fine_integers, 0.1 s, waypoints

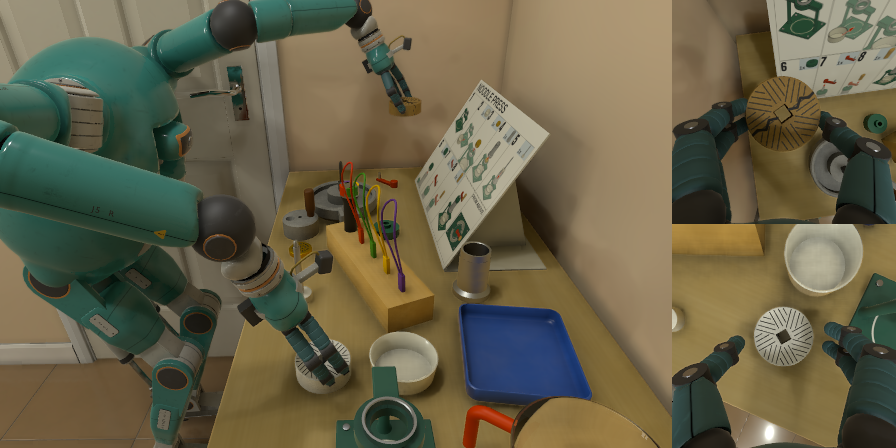R 476 -479 836, 37 18 -91, 43 -90 0, 88, tips 0 -53 145, 12 52 147, -12 52 147. L 671 177 998, 46 -8 -88, -20 -98 -1, 71, tips 0 44 145, 12 -45 147, -12 -44 147. Base. Camera 525 -936 1281, -3 87 -49, 100 0 -5
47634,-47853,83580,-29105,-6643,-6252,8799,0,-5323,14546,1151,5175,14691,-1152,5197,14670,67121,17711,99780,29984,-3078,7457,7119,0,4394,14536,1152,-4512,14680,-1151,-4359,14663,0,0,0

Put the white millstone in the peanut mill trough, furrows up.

47597,-47760,81481,-29098,-6647,-6277,8933,0,-5401,14539,1151,5261,14685,-1151,5297,14658,67054,17658,99867,29982,-3086,7473,5631,0,1390,13870,1152,-1930,14285,-1151,-2030,14276,1,-1,0
